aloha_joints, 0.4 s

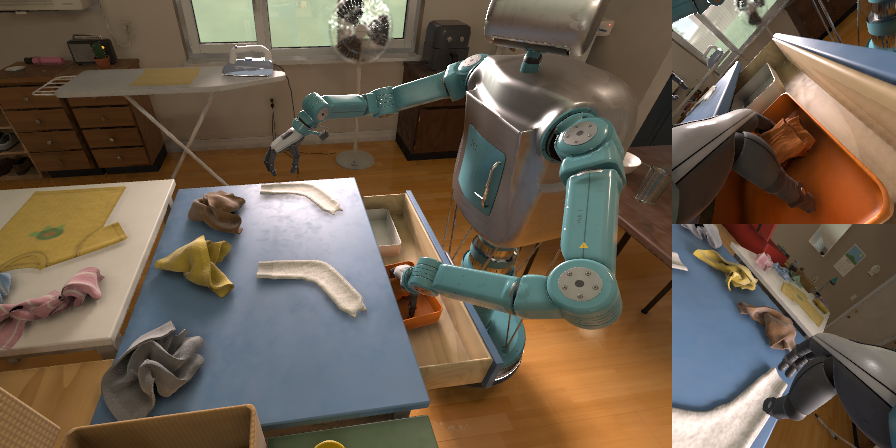R joints 69 32 -51 77 43 -63 24, 682 -221 199, 8 2 -100, 98 17 9, 45, tips 15 17 124, 21 77 125, 4 77 125. L joints 55 58 -82 104 89 -38 -52, 387 195 20, 0 -1 -100, -11 99 -1, 92, tips 15 7 125, 21 -102 125, 4 -98 126. Torso joints 251. Base. Camera 672 791 785, -12 -77 -63, -99 15 1
[0.951, 1.015, -1.430, 1.823, 1.558, -0.667, -0.914, 0.96, 0.015, 0.007, 0.125, 0.021, -0.102, 0.125, 0.004, -0.098, 0.126, 1.198, 0.565, -0.898, 1.340, 0.750, -1.100, 0.426, 0.47, 0.015, 0.017, 0.124, 0.021, 0.077, 0.125, 0.004, 0.077, 0.125, 0.251, 0.000, 0.000, 0.000]

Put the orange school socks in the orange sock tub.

[0.967, 1.005, -1.434, 1.857, 1.505, -0.683, -0.836, 0.96, 0.015, 0.007, 0.125, 0.021, -0.100, 0.125, 0.004, -0.100, 0.125, 1.199, 0.565, -0.898, 1.340, 0.750, -1.100, 0.426, 0.47, 0.015, 0.017, 0.124, 0.021, 0.077, 0.125, 0.004, 0.076, 0.125, 0.251, 0.000, 0.000, 0.000]
